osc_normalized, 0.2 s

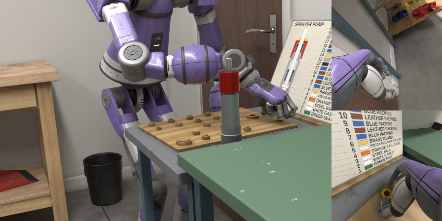R 576 36 788, -6 34 -94, 99 16 0, 22, tips 17 21 106, 17 72 108, 6 44 74, -10 41 66. L 197 276 435, 0 0 -100, -100 1 0, 34, tips 15 -22 124, 21 -72 125, 4 -71 126, -12 -72 122. Base. Camera 1365 -990 1121, -78 59 -22, 62 78 -7

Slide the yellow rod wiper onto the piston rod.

[-0.001, 0.000, -0.017, 0.000, 0.000, 0.000, 0.66, 0.000, 0.029, 0.000, 0.002, -0.026, 0.003, 0.000, 0.000, 0.000, 0.000, 0.000, 0.000, 0.000, 0.000, 0.000, 0.000, 0.000, 0.000, 0.28, 0.000, 0.000, 0.000, 0.000, 0.000, 0.000, 0.000, 0.000, 0.000, 0.000, 0.000, 0.000, 0.000, 0.000, 0.000]
